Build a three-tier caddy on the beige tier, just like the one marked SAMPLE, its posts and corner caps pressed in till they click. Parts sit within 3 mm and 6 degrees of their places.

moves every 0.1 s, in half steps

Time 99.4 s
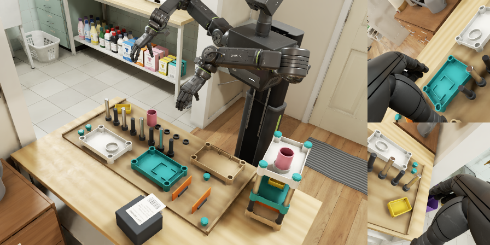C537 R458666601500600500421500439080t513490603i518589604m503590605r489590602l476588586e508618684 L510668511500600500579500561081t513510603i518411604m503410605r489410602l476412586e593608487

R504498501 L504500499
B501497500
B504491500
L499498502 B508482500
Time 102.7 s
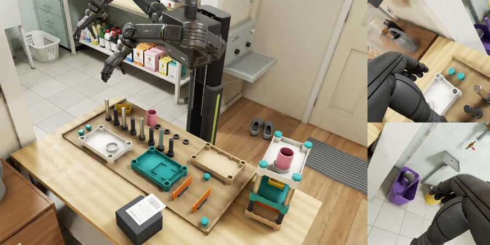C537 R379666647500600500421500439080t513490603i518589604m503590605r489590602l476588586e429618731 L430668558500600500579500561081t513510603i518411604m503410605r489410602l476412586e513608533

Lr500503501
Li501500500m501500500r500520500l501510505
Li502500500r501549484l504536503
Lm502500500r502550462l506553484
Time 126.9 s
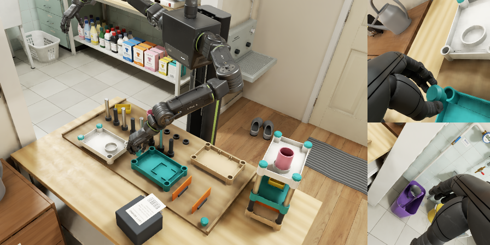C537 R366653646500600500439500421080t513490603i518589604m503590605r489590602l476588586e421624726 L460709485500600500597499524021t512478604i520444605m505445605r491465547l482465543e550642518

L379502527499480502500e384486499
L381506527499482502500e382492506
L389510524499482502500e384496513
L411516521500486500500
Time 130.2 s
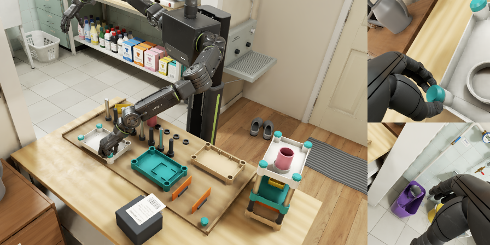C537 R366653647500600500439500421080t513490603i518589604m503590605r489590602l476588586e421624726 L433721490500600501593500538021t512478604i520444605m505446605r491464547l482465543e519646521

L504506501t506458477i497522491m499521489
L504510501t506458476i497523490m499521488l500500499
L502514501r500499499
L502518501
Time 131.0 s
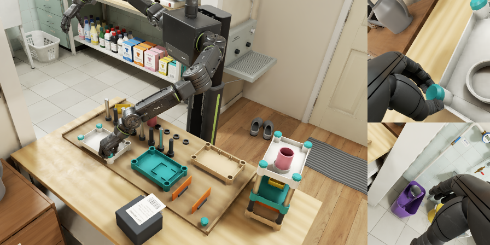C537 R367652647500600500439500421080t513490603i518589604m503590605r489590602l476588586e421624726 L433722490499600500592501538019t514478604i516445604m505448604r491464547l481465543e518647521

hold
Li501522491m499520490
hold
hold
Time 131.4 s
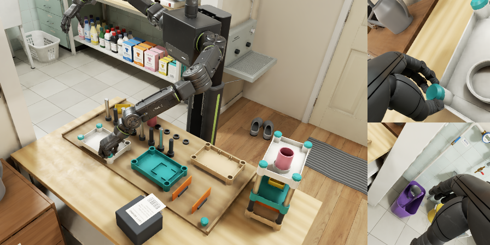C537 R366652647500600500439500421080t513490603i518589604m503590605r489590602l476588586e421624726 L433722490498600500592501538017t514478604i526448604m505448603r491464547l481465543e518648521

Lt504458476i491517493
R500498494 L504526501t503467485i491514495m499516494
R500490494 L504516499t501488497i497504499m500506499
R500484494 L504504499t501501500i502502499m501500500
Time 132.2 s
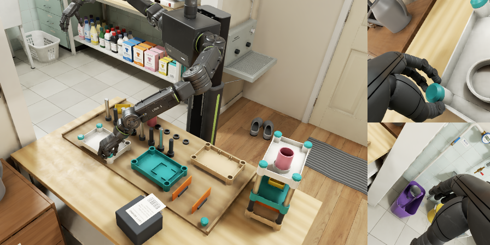C537 R366650646500600500439500421080t513490603i518589604m503590605r489590602l476588586e421623725 L433722490500600501593500538022t515481604i528446604m505445604r491464547l481465543e519647521

L503480503t498509500i496486501m500487501l500501503
L502464501t498511500i495485501m500486501r500502505l501502503
L502454501t499508500i495490501m500491501r500500504l501501504
L502456501i496496500r500500503l501500503
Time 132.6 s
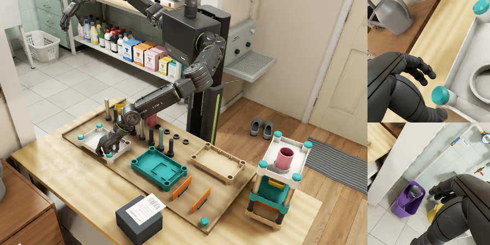C537 R366650646500600500439500421080t513490603i518589604m503590605r489590602l476588586e421623726 L433717490500600501593500538047t513491604i524431605m505431605r491465552l482467546e520644520

L504470501498500499500t500501500i497499500r500500502l501500503
Lr500500502
Li499500500
Lr500500501l500500501
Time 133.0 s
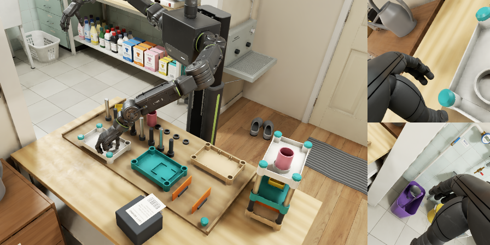C537 R366650646500600500439500421080t513490603i518589604m503590605r489590602l476588586e421623726 L433714490500600500593500538049t513492604i520430605m505430605r491465554l482467549e521642520

Lr500501501
hold
L501498503
hold
R501498503e495506496
hold
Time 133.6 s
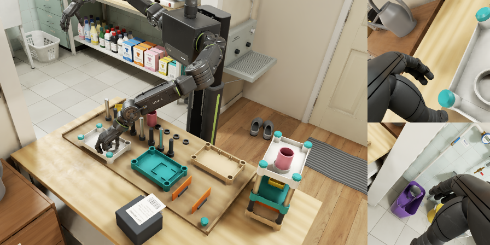C537 R366650647500600500439500421080t513490603i518589604m503590605r489590602l476588586e421623726 L433714490500600500593500538049t513492604i520430605m505430605r491466555l482467550e521642520

hold
hold
R504500501
hold
B499504500
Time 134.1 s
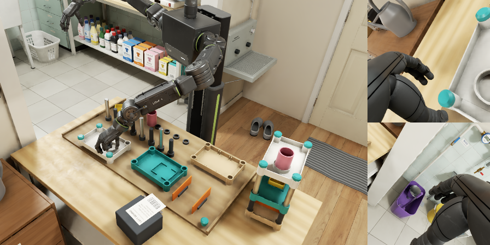C537 R366650647500600500439500421080t513490603i518589604m503590605r489590602l476588586e421624726 L433714490500600500593500538049t513492604i520430605m505430605r491466555l482467550e521642520

B497514500
B493528500
B490542501
B487552501
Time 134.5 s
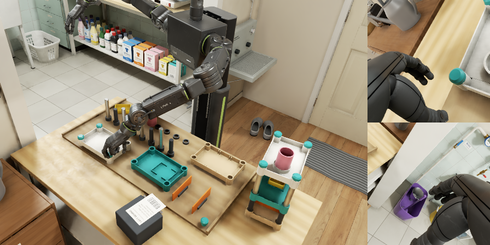C537 R376651638500600500439500421080t513490603i518589604m503590605r489590602l476588586e430624718 L444713481500600500592500538049t513492604i520430605m505430605r491466555l482467550e530642513

B486556501
B487554501
B488548501
B491539501
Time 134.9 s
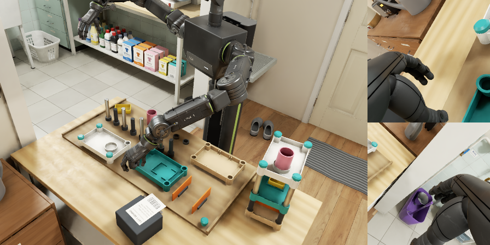C537 R396650622500600500439500421080t513490603i518589604m503590605r489590602l476588586e448624703 L463714466500600500592500538049t513492604i520430605m505430605r491466555l482467550e548642498

B494526500
hold
hold
hold
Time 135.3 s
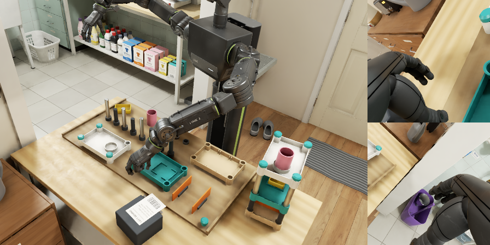C537 R398650620500600500439500421080t513490603i518589604m503590605r489590602l476588586e453624699 L466714463500600500592500538049t513492604i520430605m505430605r491466555l482467550e553642494

hold
hold
hold
hold
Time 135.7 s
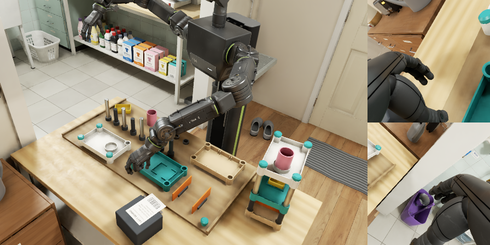C537 R399650620500600500439500421080t513490603i518589604m503590605r489590602l476588586e453624699 L466714463500600500592500538049t513492604i520430605m505430605r491466555l482467550e553642494

hold
hold
hold
hold
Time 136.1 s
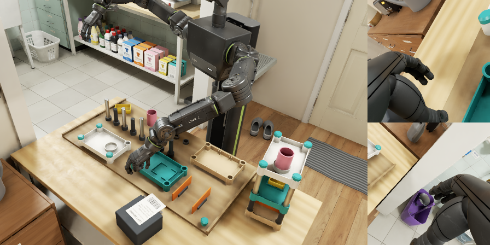C537 R398650620500600500439500421080t513490603i518589604m503590605r489590602l476588586e453624699 L466714464500600500592500538049t513492604i520430605m505430605r491466555l482467550e553642494

hold
L516488491500496500500
L530478481500492500500
L558476460500486500500
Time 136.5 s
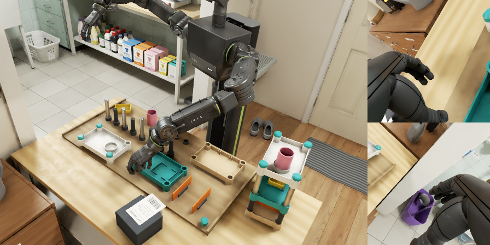C537 R398650620500600500439500421080t513490603i518589604m503590605r489590602l476588586e453624699 L469712461500600500591500541049t513492604i520430605m505430605r491466555l482467550e555641494

L581480443500482500500
L598488428500478500500
L607496422500476500500
L607500422500474500500
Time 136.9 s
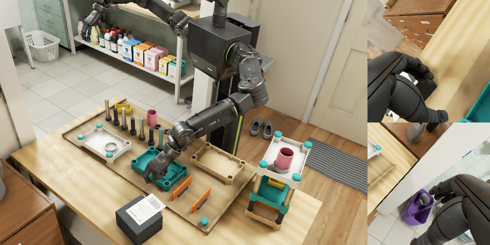C537 R399650620500600500439500421080t513490603i518589604m503590605r489590602l476588586e453624699 L485710449500600500585500553049t513492604i520430605m505430605r491466555l482467550e567640492

L607504422500474500500
L607508422500474500500
L607512422500474500500
L607514422500472500500
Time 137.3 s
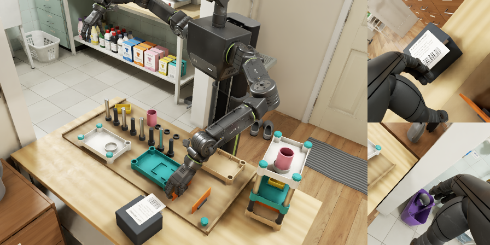C537 R398650620500600500439500421080t513490603i518589604m503590605r489590602l476588586e453624699 L504712435500600500575500566049t513492604i520430605m505430605r491466555l482467550e578643492

L604516423500474500500
L603520425498474499500
L598524430498476499500e511518499
L578526444498480499500
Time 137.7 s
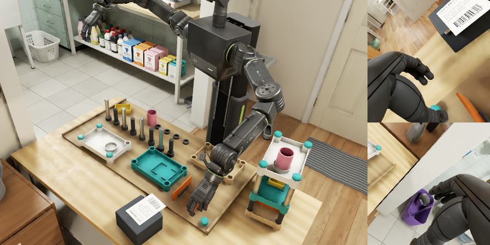C537 R399650620500600500439500421080t513490603i518589604m503590605r489590602l476588586e453624699 L522715421500600500564500577049t513492604i520430605m505430605r491466555l482467550e583646492

L555524462500486500500
L530516479
L513508492
hold
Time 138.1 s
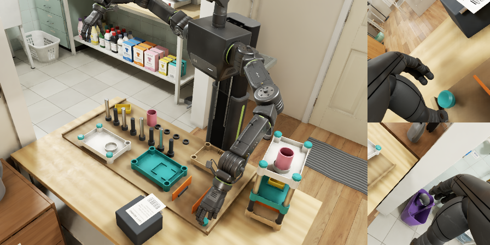C537 R399650620500600500439500421080t513490603i518589604m503590605r489590602l476588586e453624699 L527718417499600501561500579049t513492604i520430605m505430605r491466555l482467550e583649492

L501498503498500499500
hold
hold
L499508504t500496500i500503500m500503500
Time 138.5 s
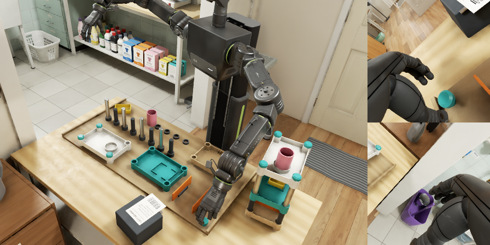C537 R399650620500600500439500421080t513490603i518589604m503590605r489590602l476588586e453624699 L527718417500600500561500580049t513492604i520430605m505430605r491466555l482467550e583649492

L499520504t500494500i500505500m500505500
L499530504i500505500m500505500
L499532502t500495500i500505500m500505500
L499528502t500496500i500505500m500505500
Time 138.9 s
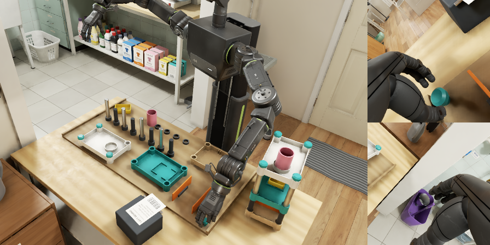C537 R399650620500600500439500421080t513490603i518589604m503590605r489590602l476588586e453624699 L527724417500600500561500579036t513485604i520436605m505436605r491466555l482467550e581651492

L501520503t500496500i500504500m500505500
L501510503t500497500i500504500m500505500
Lt500496500i500504500m500505500
L501500503i500504500m500505500
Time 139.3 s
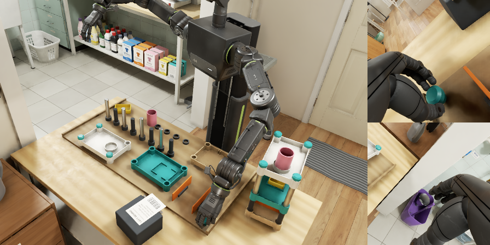C537 R399650620500600500439500421080t513490603i518589604m503590605r489590602l476588586e453624699 L527726417500600500561500579026t513481604i520442605m505443605r491466555l482467550e580653492

Lt500496500i500504500m500505500
Lt500496500i500504500m500506500
Lt500501500i500504500m500500499
Lt499500500i499500500m500502499
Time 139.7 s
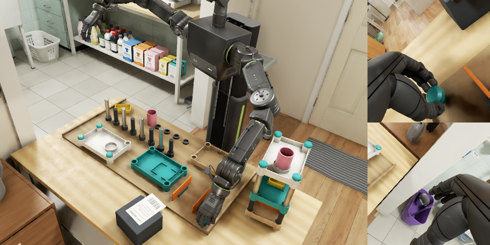C537 R399650620500600500439500421080t513490603i518589604m503590605r489590602l476588586e453624699 L527726417500600500561500579024t513481605i520445605m505445606r491466555l482467550e580653492

Lt500494499i499501500m500504499
Lt501488497i499502499m500506498r500500498l500500498
Lt501490498m500505498l501500498
L499498504t500490498i500504499m499506498r500500498
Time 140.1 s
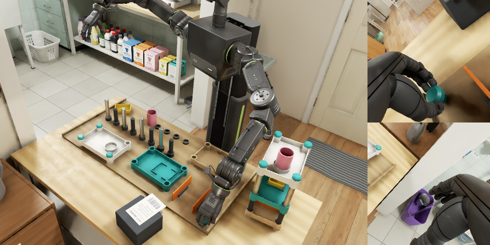C537 R399650620500600500439500421080t513490603i518589604m503590605r489590602l476588586e453624699 L527726417500600500561500580022t513479604i520445605m506445605r491466553l482467548e580653492

Lr500500498l501499498
Lr500500498
Lm500506498r500500498l500500498
hold
Lr500500498l500500498
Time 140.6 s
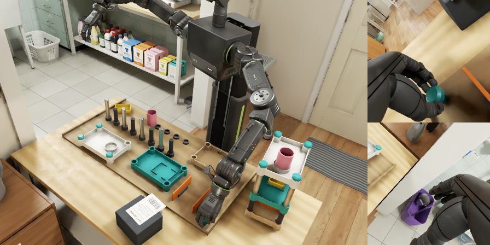C537 R399650620500600500439500421080t513490603i518589604m503590605r489590602l476588586e453624699 L526726418500600500561500579021t513479604i520445605m505446606r492466551l482467546e580653492

L501486503
L501466504
L493446515500502500500r500499498l500499498
Re499498497 L478432533500504500500e521456501
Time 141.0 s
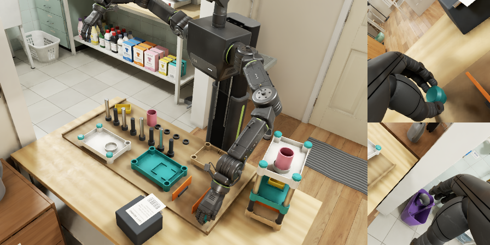C537 R398650620500600500439500421080t513490603i518589604m503590605r489590602l476588586e453624699 L526722418500600500561500579021t513479604i520445605m505446606r492466549l482466544e582650492

L458432555500508500500
L441440575500512500500t500490498i499504499r500499499l500499499
L430452588500514500500t500488498i499505499e515480501
L424462595500516500500t501487497m500507497e506484502
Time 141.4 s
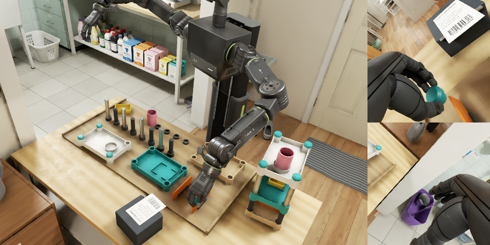C537 R399650620500600500439500421080t513490603i518589604m503590605r489590602l476588586e453624699 L517711429500600499566500575021t513479604i520445605m505446606r492464547l482465543e587643492

L421470598502516501500
L420478600502516501500
L419484602502516501500
L419488602502516501500
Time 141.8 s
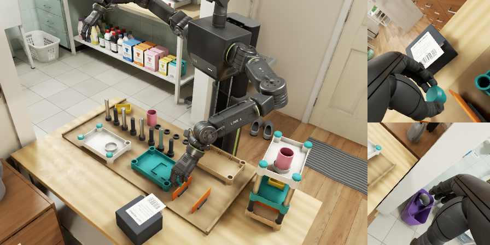C537 R398650620500600500439500421080t513490603i518589604m503590605r489590602l476588586e453624699 L502707447500600500573500569021t513479605i520445605m505446606r492464547l482465542e585641492

L420492600500516500500e455490495
L420496600500516500500e446486497
L420498600500516500500
L420500600502516501500
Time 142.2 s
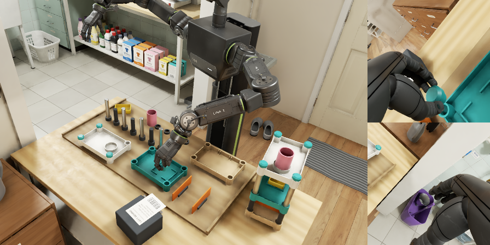C537 R398650620500600500439500421080t513490603i518589604m503590605r489590602l476588586e453624699 L487706464500600499579500561021t513479605i520445605m505446606r492464547l482465542e577639492

L420500600502516501500
L422504600502516501500e427494505
L422506600500516500500
L422508600500516500500
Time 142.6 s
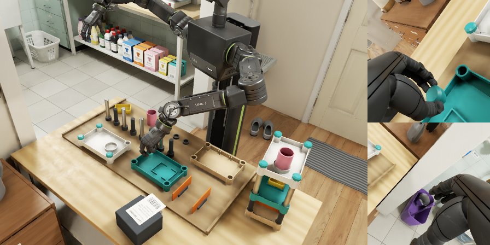C537 R398650620500600500439500421080t513490603i518589604m503590605r489590602l476588586e453624699 L473707482500600500584500554021t513479605i520445605m505446606r492464547l482465542e565638492

L420510600499516502500
L420512600501516503500e413506521
L423516596501516503500e411504527
L426518595500516500500e411510531
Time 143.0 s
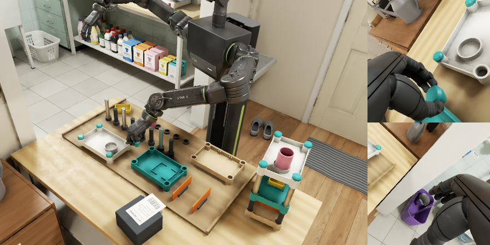C537 R398650620500600500439500421080t513490603i518589604m503590605r489590602l476588586e453624699 L458709499500600500589500545021t513479605i520445605m505446606r492464547l482465542e549638496

L436520582500512500500e422520531
L451520564500510500500e440520526
L472518539501506503500e465512518
L488510517e482508509
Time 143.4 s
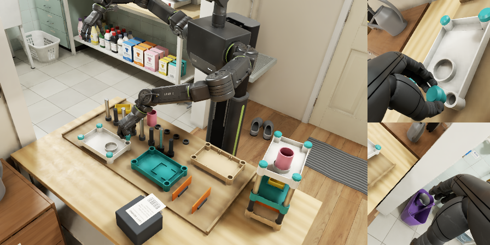C537 R398651620500600500439500421080t513490603i518589604m503590605r489590602l476588586e453624699 L448713512501600500592500539021t513479605i520445605m505446605r492464547l482465542e538641500

hold
Lt500488497m500506498
L504500501
hold
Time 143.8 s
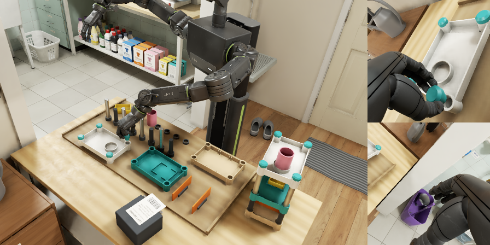C537 R398650620500600500439500421080t513490603i518589604m503590605r489590602l476588586e453624699 L448713512500600500592500539021t513479605i520445605m505445606r492464547l482465542e537642501

L504504499
L505512497502500501500
L507520498
L505522497
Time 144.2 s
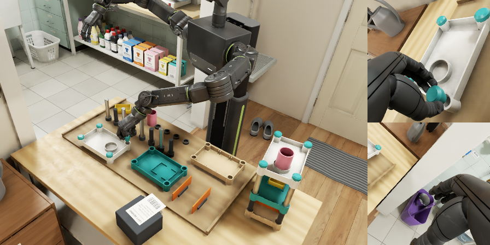C537 R398650620500600500439500421080t513490603i518589604m503590605r489590602l476588586e453624699 L448715512500600501592500538021t513479605i520445605m506445606r492464547l482465542e538643500

L504520499
L502518501
L502518501
L503516499
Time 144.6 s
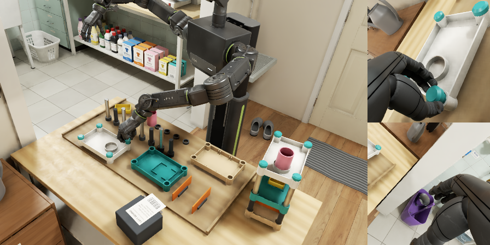C537 R398650620500600500439500421080t513490603i518589604m503590605r489590602l476588586e453624699 L448719512500600501592500539021t512479604i520445605m506445606r492464547l482465542e537645501

L504514499
L504508501
hold
hold
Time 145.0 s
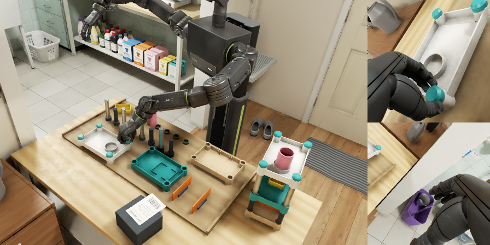C537 R398650620500600500439500421080t513490603i518589604m503590605r489590602l476588586e453624699 L448721512499600501592500539021t512479604i520445605m506445606r492464547l482465542e537646501

Lt501484495i499508497m499509497l500500501
L503502499t503470488i498515494m499516493r500500501
L503506499t506458477i497522490m499523488
L503510499t506458476r499500500
L502516501t506458476
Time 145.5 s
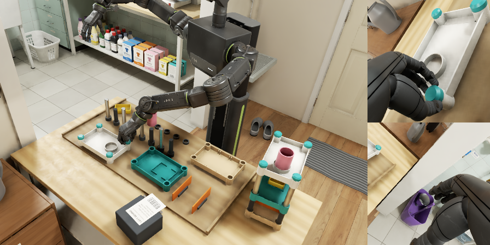C537 R399650620500600500439500421080t513490603i518589604m503590605r489590602l476588586e453624699 L448721512499600501592500538018t512477604i522448604m504446605r491464548l481465543e537647501

L503520499m500523488
L503524499500500500500r500499499l501500499
L505528497
L505530497
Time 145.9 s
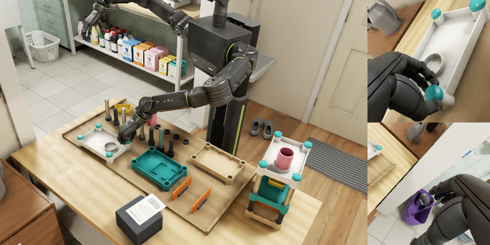C537 R399650621500600500439500421080t513490603i518589604m503590605r489590602l476588586e453624699 L448722512498600500592501538017t513477604i523448604m505446605r491464547l482465543e537648501

L505530497
L505530497
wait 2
L508516496t503477492i496510497m500513495
L508506496t500501500i500501500m500501500
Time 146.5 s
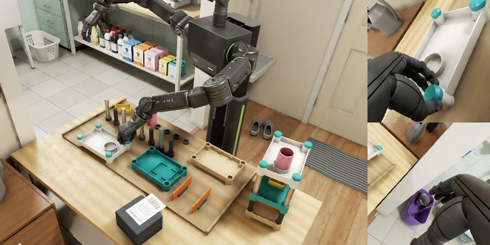C537 R399650621500600500439500421080t513490603i518589604m503590605r489590602l476588586e453624699 L448722513498600500592502538018t513477604i523447604m505445605r491464547l482465542e536648501

L506504496i500499500m500499500
L505504497t500501500i500499500m500499500
Lt500501500i500499500m500498500
L506494500t500501500i500498500m500497500e497490501
